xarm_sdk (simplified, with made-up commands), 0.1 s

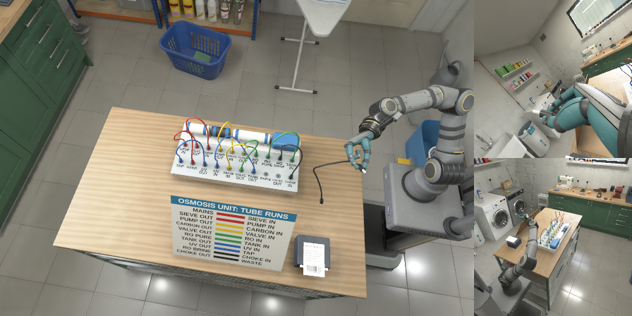R 468 167 447, -17 98 -11, 98 17 0, 1, tips 13 30 104, 13 50 105, 5 37 53. Base. Camera 769 577 1191, 6 -45 -89, -99 -16 2
arm.set_servo_cartesian([467.8, 166.9, 446.8, -177.5, -83.9, 97.5])
arm.set_gripper_position(13)
arm.move_thumb(13.5, 30.0, 104.0)
arm.move_index(13.2, 50.2, 104.7)
arm.move_middle(5.4, 37.4, 52.7)
base.move(0.0, 0.0, 0.0)

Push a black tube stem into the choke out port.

arm.set_servo_cartesian([474.9, 168.7, 464.0, -183.1, -83.6, 100.1])
arm.set_gripper_position(0)
arm.move_thumb(16.5, 44.0, 98.5)
arm.move_index(15.7, 36.2, 99.2)
arm.move_middle(5.4, 37.5, 52.7)
base.move(0.0, 0.2, 0.0)
